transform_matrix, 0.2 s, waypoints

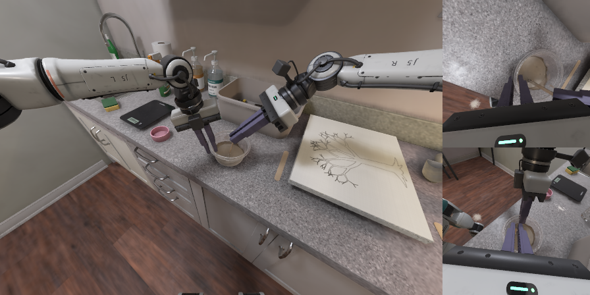R 488 -42 122, -2 71 -70, 100 3 1, 8. L 510 33 53, 3 -26 -97, 12 -96 26, 14. Base. Head 0 45. Camera 151 0 414, 71 0 -71, 0 -100 0
right matrix: -0.029 0.999 -0.017 0.488 0.703 0.033 0.710 -0.042 0.711 0.009 -0.704 0.122; gripper: 0.008
left matrix: 0.993 0.117 0.031 0.510 0.121 -0.958 -0.258 0.033 -0.001 0.260 -0.966 0.053; gripper: 0.014
base: 0.000 0.000 0.000
head: -0.002 0.785

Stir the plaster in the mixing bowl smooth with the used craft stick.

right matrix: -0.029 0.999 -0.026 0.498 0.706 0.039 0.708 -0.082 0.708 0.002 -0.706 0.122; gripper: 0.000
left matrix: 0.993 0.117 0.032 0.510 0.121 -0.957 -0.262 0.033 0.000 0.264 -0.965 0.054; gripper: 0.000
head: 0.006 0.784
